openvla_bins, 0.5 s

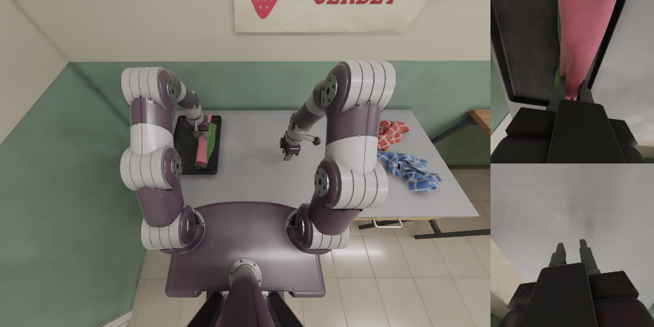R 191 -40 757, 0 46 89, 0 -89 46, 30. L -211 -131 810, 0 46 89, 100 0 1, 25. Base. Head 0 62. Camera 1565, 0 -47 -88

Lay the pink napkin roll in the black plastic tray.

128 128 128 128 128 128 80 128 128 128 128 128 128 56 133 158 128 128 128
